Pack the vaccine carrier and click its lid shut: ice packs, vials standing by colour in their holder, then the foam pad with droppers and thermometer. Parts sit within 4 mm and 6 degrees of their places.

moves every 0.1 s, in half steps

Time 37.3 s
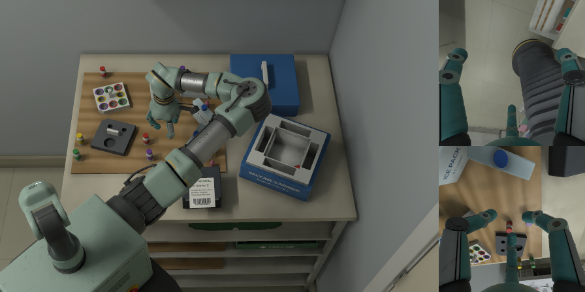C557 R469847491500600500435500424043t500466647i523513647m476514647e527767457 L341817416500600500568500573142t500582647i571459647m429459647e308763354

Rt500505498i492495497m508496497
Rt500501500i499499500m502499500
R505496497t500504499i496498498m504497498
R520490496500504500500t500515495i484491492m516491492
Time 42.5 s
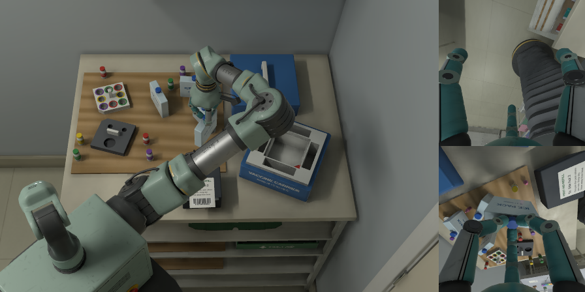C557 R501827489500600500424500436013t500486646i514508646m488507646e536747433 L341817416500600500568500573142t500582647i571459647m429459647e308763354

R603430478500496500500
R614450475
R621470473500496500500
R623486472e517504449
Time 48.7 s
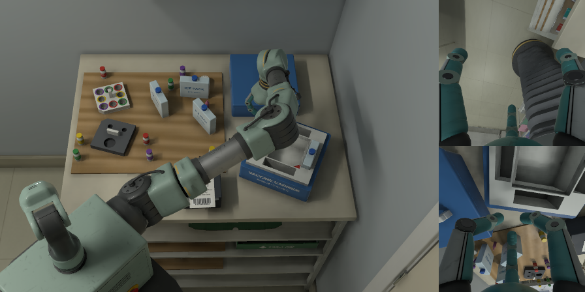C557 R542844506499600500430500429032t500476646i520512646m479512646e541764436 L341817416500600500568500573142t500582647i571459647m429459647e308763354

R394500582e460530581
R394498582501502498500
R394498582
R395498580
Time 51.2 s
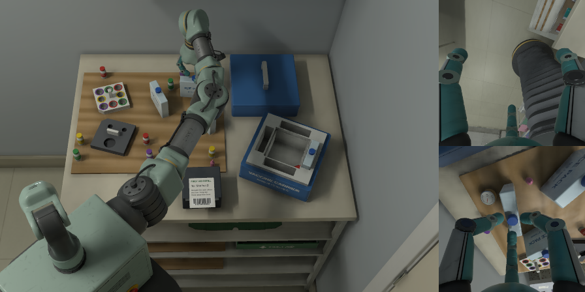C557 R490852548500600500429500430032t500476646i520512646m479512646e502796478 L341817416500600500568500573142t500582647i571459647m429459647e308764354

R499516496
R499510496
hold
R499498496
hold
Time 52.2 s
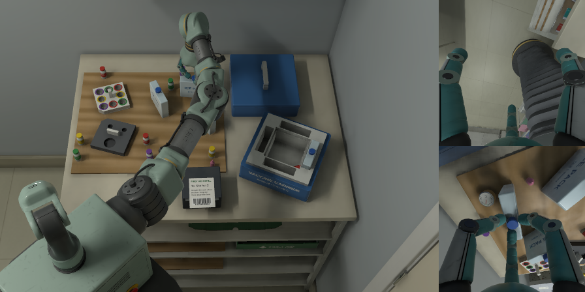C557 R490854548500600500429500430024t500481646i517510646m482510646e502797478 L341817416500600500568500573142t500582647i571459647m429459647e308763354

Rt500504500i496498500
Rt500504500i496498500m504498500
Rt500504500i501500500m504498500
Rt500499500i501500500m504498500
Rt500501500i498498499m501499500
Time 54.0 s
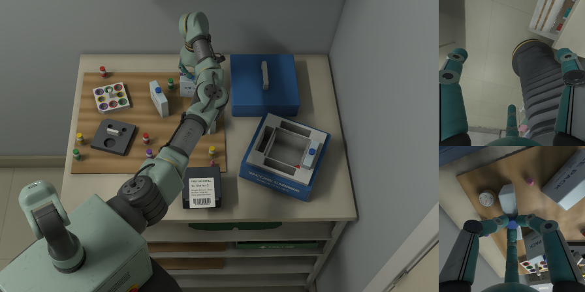C557 R490854548500600500429500430013t500486646i513508646m488507645e502797478 L341817416500600500568500573142t500582647i571459647m429459647e308763354

R500492494t500520489i475484482m524487483
R500476494502502501500t500520488i474484481m524486482
R505456491i474483481
R523430481502504501500t500521488m525486482
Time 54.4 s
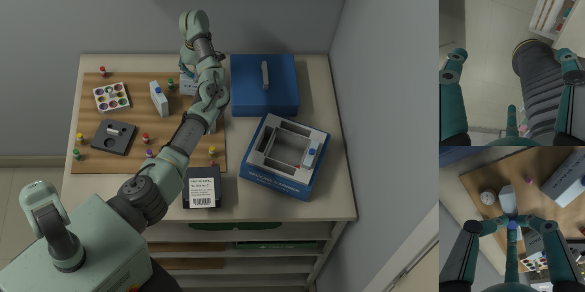C557 R490850548500600500428500431013t500486646i513508646m488507645e503796478 L341817416500600500568500573142t500582647i571459647m429459647e308763354

R545412467500506500500i473483480
R573412453500508500500
R589426442500510500500
R605446434500512500500
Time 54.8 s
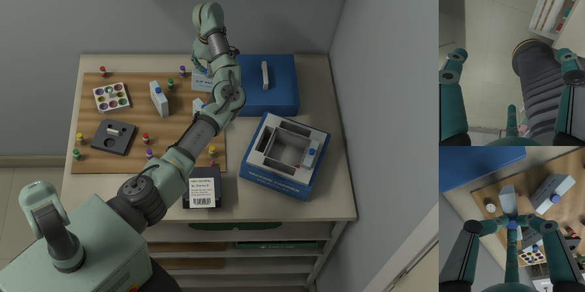C557 R503836540500600501425501434013t500486646i513508646m488507645e513789472 L341817416500600500568500573142t500582647i571459647m429459647e308763353

R608458429500514500500
R613468428500514500500
R611472428500514500500
R613474428500514500500
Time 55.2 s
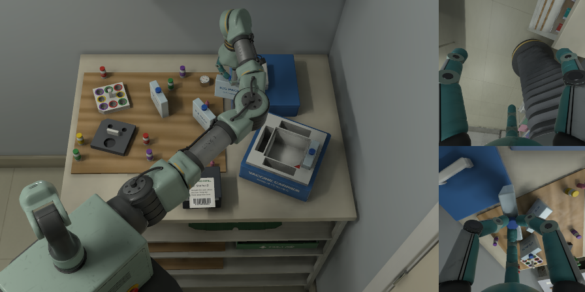C557 R522831529501600501419501441013t500486646i513508646m488507645e528780460 L341817416500600500568500573142t500582647i571459647m429459647e308763354

R613474428500514500500
R613474428500514500500e546476438
R613474428500514500500e541482442
R613476428500514500500e536486445
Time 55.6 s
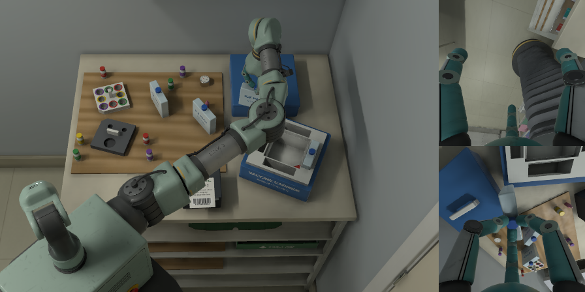C557 R542828517500600501415501448013t500486646i513508646m488507645e537775447 L341817416500600500568500573142t500582647i571459647m429459647e308763354

R613476428500512500500
R613478428500512500500
R610482430500510500500
R602496435498510499500
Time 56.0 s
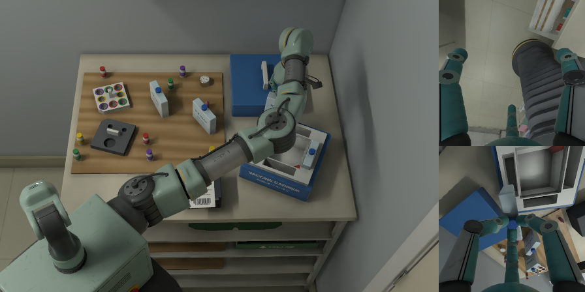C557 R562825505500600501411500454013t500486646i513508646m488507645e542772437 L341817416500600500568500573142t500582647i571459647m429459647e308763354

R586510445498508499500
R559524463
R533528477
R512520489e504524501
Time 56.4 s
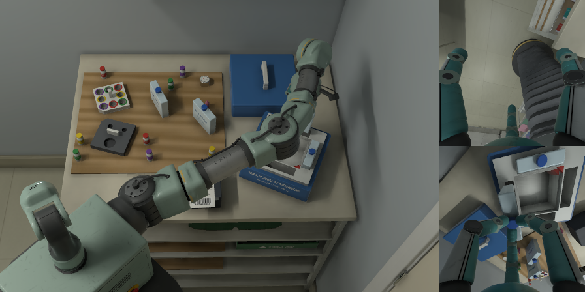C557 R572830499500600500410500457013t500486646i513508646m488507645e544773434 L341817416500600500568500573142t500582647i571459647m429459647e308763354

Re501516503
hold
Rt501521487i474482480
hold
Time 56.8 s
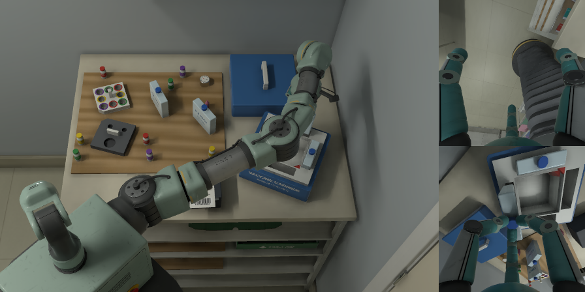C557 R572830499500600500410500457013t500486646i513508646m488507645e545775434 L341817416500600500568500573142t500582647i571459647m429459647e308763354

R499496497
R499500497501502498500
R498506499499502496500
R499512497
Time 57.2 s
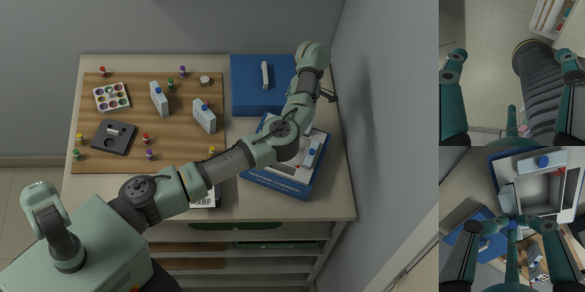C557 R572831499502600499409501457013t500486646i514508646m488507645e545775434 L341817416500600500568500573142t500582647i571459647m429459647e308763354

R501516498
R501516498
R499516497
R499510496
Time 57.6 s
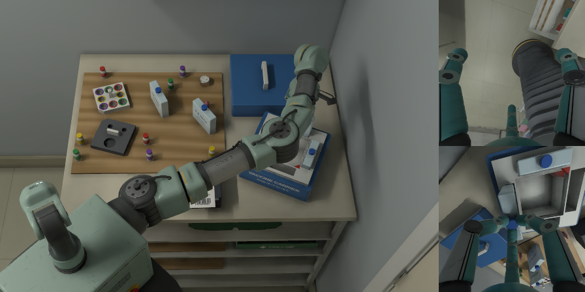C557 R572835499502600499410502457013t500486646i514508646m488507645e545777434 L341817416500600500568500573142t500582647i571459647m429459647e308763354

hold
hold
hold
R499516497
R499538497
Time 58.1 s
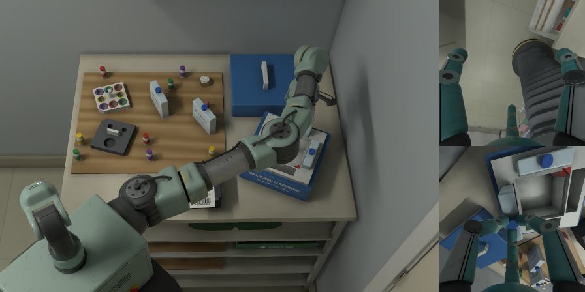C557 R572836499502600499409502457013t500486646i514508646m488507645e545778433 L341817416500600500568500573142t500582647i571459647m429459647e308763354

R499560497
R501566498m524485483
R499558497
R499542497
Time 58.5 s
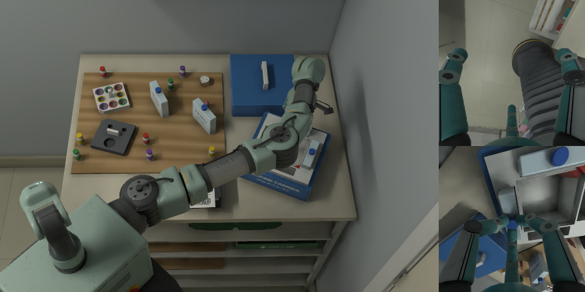C557 R572848499502600499410502457013t500486646i514508646m488507645e546784434 L341817416500600500568500573142t500582647i571459647m429459647e308763354

R499520496
hold
R499496496
hold
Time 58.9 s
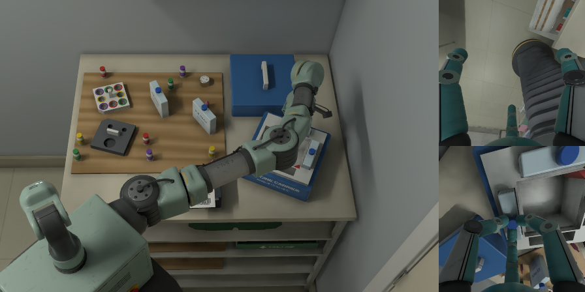C557 R572851499502600499410502457013t500486646i514508646m488507645e546785434 L341817416500600500568500573142t500582647i571459647m429459647e308763354

hold
Rt500511494i486490491m513492492
Rt500501500i499500500m501500500
R499492497t500499500i501501500m499501500
R499488497t500498500i502501500m498501500
R494476498t500497499i503501499m497502499
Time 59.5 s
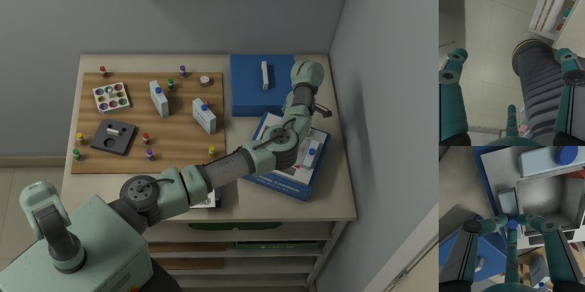C557 R572850499502600499410502457018t500483646i516509647m487508646e546785434 L341817416500600500568500573142t500582647i571459647m429459647e308763354

R485464499t500494500i505502500m494503500
R458460507t500494500e500488500
R425468515m495502501
R397480522502498501500
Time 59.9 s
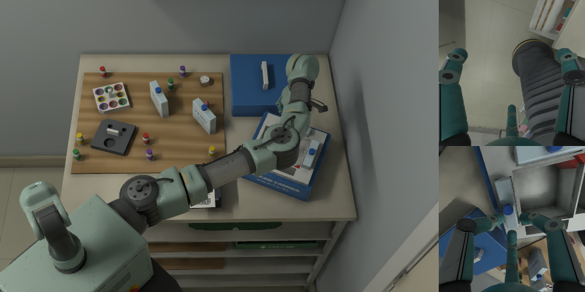C557 R566845501502600499410502457029t500477646i520511647m481511646e546783433 L341817416500600500568500573142t500582647i571459647m429459647e308763354

R384490526
R379496527501496503500
R377500528499496502500e485510531
R379500527499496502500e482516540
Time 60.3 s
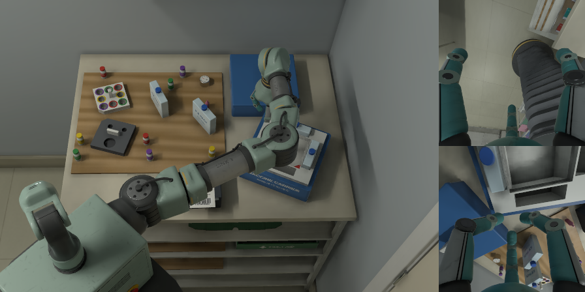C557 R545844506502600500410502456031t500476646i520511647m480511646e545783435 L341817416500600500568500573142t500582647i571459647m429459647e308763354

R378500529501496503500
R378498529501496503500
R379500527501496503500
R377498526501496503500
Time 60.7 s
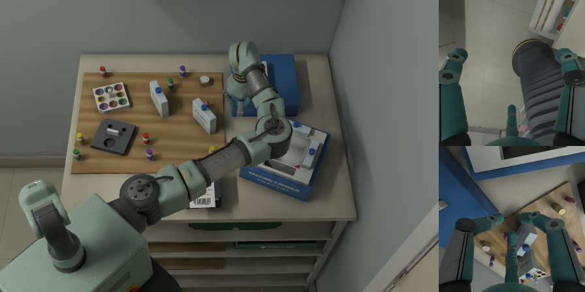C557 R524844511501600500411501454031t500476646i520511647m480511646e541784443 L341817416500600500568500573142t500582647i571459647m429459647e308763354

R382500525
R390500524499496502500e459512558
R406504521
R432506515
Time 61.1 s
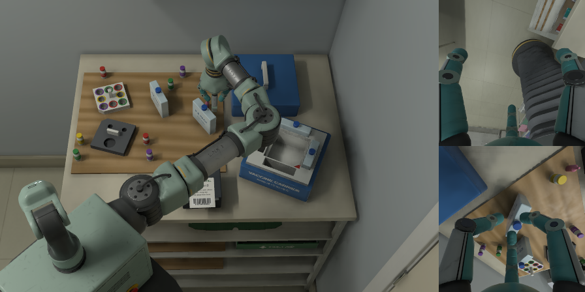C557 R504845516501600500412501452031t500476646i520511647m480511646e535786452 L341817416500600500568500573142t500582647i571459647m429459647e308763354

R454510510
R478508503
hold
R499498497502500501500
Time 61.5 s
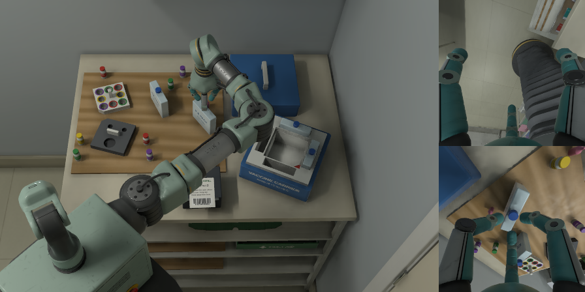C557 R498847518501600500412500452031t500476646i520511647m480511646e532786455 L341817416500600500568500573142t500582647i571459647m429459647e308763354

hold
hold
R499498496
R498502493
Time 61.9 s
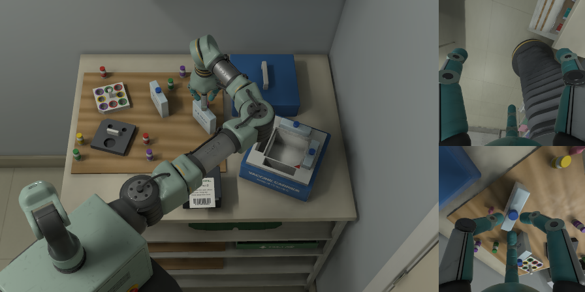C557 R498847518500600501412501452031t500476646i520511647m480511646e532786455 L341817416500600500568500573142t500582647i571459647m429459647e308763354

R498508493499498502500
R500512494
R501518496
R501522496
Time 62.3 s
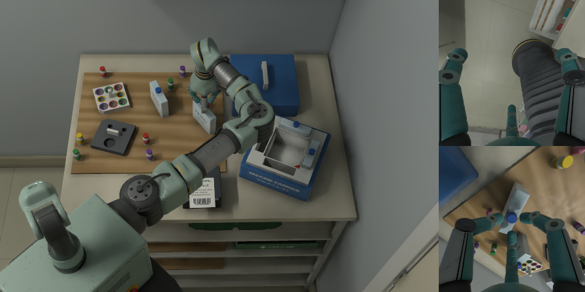C557 R498850517500600500413500451031t500476646i520511647m480511646e532787455 L341817416500600500568500573142t500582647i571459647m429459647e308763354

R501522498
R499518497
hold
R499502496
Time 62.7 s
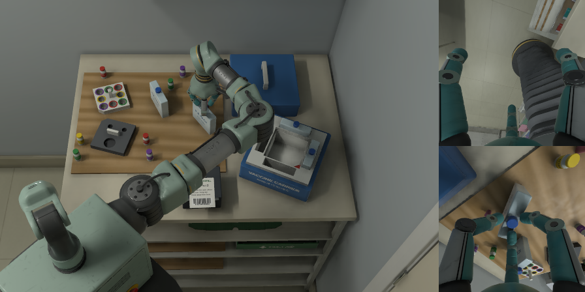C557 R498853517500600500413500451031t500476646i520511647m480511646e532787455 L341817416500600500568500573142t500582647i571459647m429459647e308763354

hold
Ri500501500
hold
Ri501501500
hold
R501498498
R500498500
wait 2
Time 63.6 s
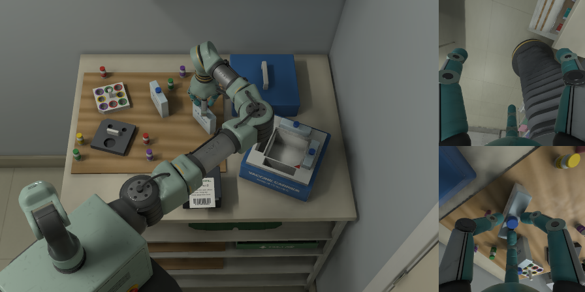C557 R498854517500600500413500451032t500476646i521512646m480511646e532787455 L341817416500600500568500573142t500582647i571459647m429459647e308763354

hold
Rt500504500i496498500m504498500
hold
hold
Rt500504500i496498500m504498500
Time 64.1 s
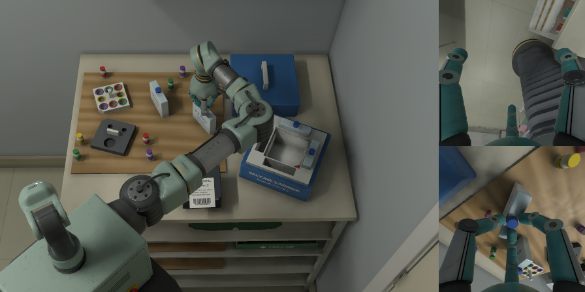C557 R498854517500600500413500451024t500480646i518511646m483510646e532787455 L341817416500600500568500573142t500582647i571459647m429459647e308763354

Ri496498500
Rt500504500i496498500m504498500
Rt500504500i496498500m504498500
Rt500499500i501500500m504498500
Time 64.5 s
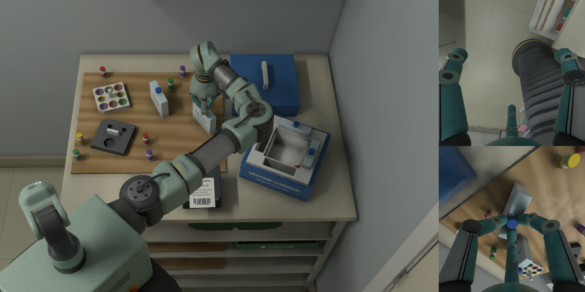C557 R498853517500600500413500451018t500483647i516509647m487508646e532787455 L341817416500600500568500573142t500582647i571459647m429459647e308763354

R501498498i501500500m502499500
Rt500509496i489493494m510494494
Rt500518491i478488487m520488486
Rt500524487i471484480m527485479
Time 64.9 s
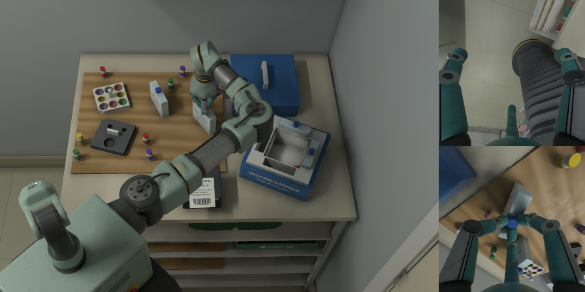C557 R498854518500600500413500451014t500485646i515509646m489506645e532787455 L341817416500600500568500573142t500582647i571459647m429459647e308763354

Rt500522488m526485480
Ri472483480
R504488495501502498500t500515492i479487487m519490487
R510476491500506500500t500514493i480487488m518490488
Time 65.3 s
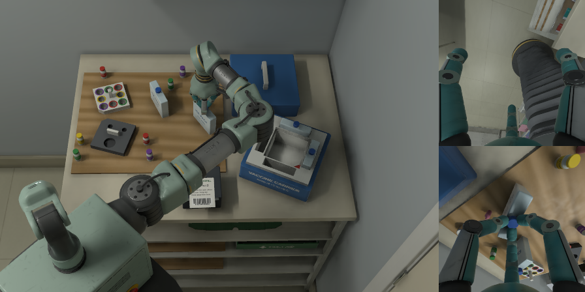C557 R498853517500600500413500451013t500485646i515509646m490506645e532787455 L341817416500600500568500573142t500582647i571459647m429459647e308763354

R525460481500514500500
R549450468502524501500m518491488
R572444455502536501500i479487487e538494450
R586442447500548500500t500517491i477486485m521489486e545498435
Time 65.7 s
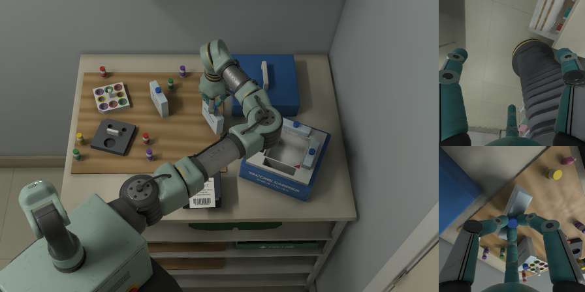C557 R507846512500600501406500466014t500485646i515509646m490506645e537786449 L341817416500600500568500573142t500582647i571459647m429459647e308763354

R591440442500558500500t500519489i474484482m523488483
R591440442500566500500t500521487i472483479m525487481
R593442443500568500500
R593442443500570500500t500521488
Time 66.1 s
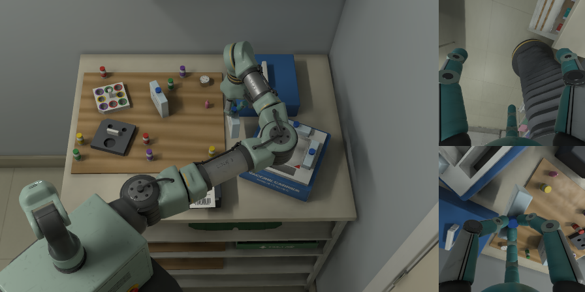C557 R524836503500600501400500504013t500486645i515509646m490506645e544784436 L341817416500600500568500573142t500582647i571459647m429459647e308763354

R593444443500566500500
R593446443498562499500e521484444
R590458446498554499500
R581474449500544500500
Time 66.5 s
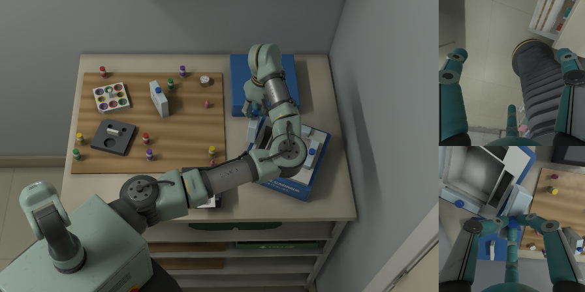C557 R540828493500600500408500540013t500486645i515509646m490506645e549782425 L341817416500600500568500573142t500582647i571459647m429459647e308763354

R562496460500532500500
R539512473500520500500
R519518487500512500500
hold
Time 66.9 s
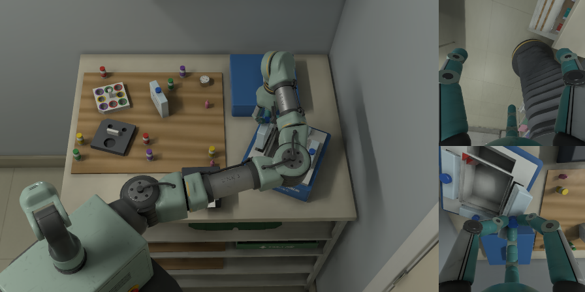C557 R546830489500600500414499551013t500486645i515509646m490506645e551782419 L341817416500600500568500573142t500582647i571459647m429459647e308763354

R501502496
Rm525488482
hold
hold
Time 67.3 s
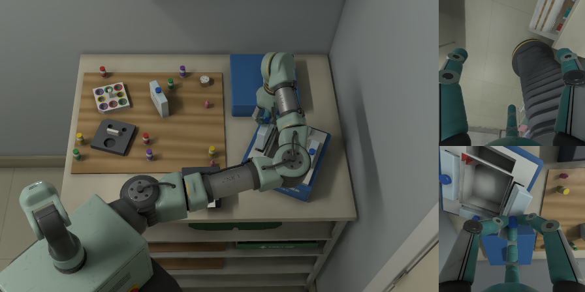C557 R547831489500600501414500551013t500486645i515509646m490506645e551783419 L341817416500600500568500573142t500582647i571459647m429459647e308763354

R503500499497498501500
R504504499495496503500
R504510499
R503514497496498501500
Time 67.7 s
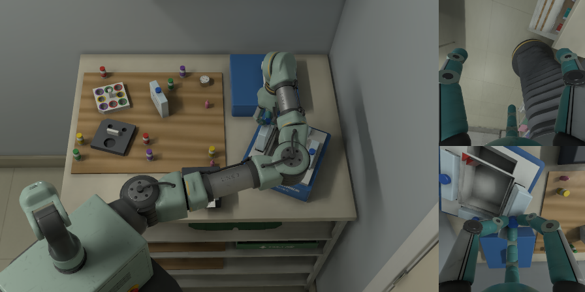C557 R547832489499600498413500550013t500486645i515509646m490506645e550783420 L341817416500600500568500573142t500582647i571459647m429459647e308763354

R501516496
R499516496
R499510497i471482478m525488482
hold
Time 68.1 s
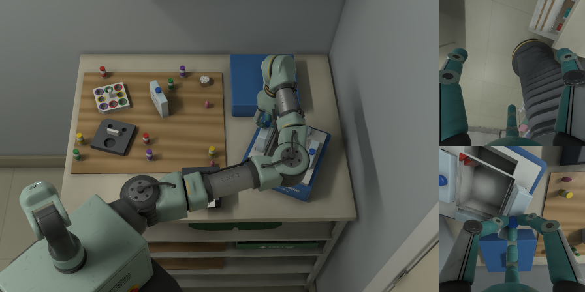C557 R547835489499600497413500550013t500486645i515509646m490506645e550784421 L341817416500600500568500573142t500582647i571459647m429459647e308763354

hold
hold
R499516496
R499538496
R499560496
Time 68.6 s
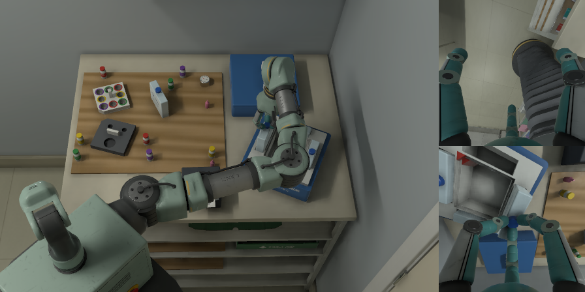C557 R547838489499600497413501550013t500486645i515509646m490506645e550786420 L341817416500600500568500573142t500582647i571459647m429459647e308763354

R501566498m525489482e498548499
R501558498
R501542498502500501500
R499522496
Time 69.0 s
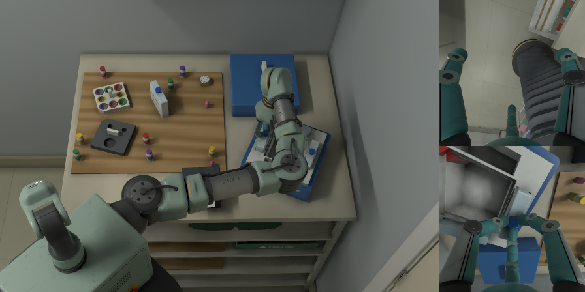C557 R547849490499600497413500550013t500486645i515509646m490507645e550793420 L341817416500600500568500573142t500582647i571459647m429459647e308763354

hold
hold
hold
hold
Rt500516492i478485485m519492488
